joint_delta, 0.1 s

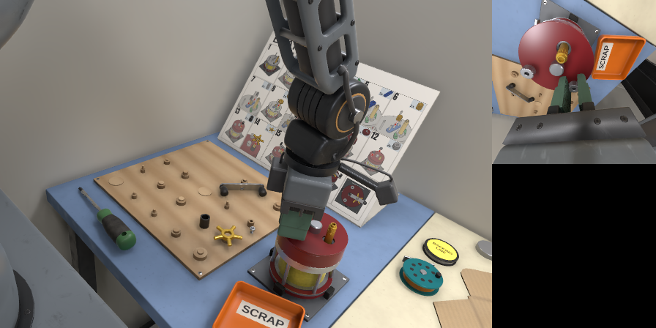R joints 14 32 116 0 32 -136, 453 -96 110, 0 0 -100, -85 -53 0, 15. Torso joints 519. Base. Camera 58 -277 455, 70 49 -52, 64 -75 15

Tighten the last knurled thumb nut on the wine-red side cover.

R500500500501501773485 B500500500
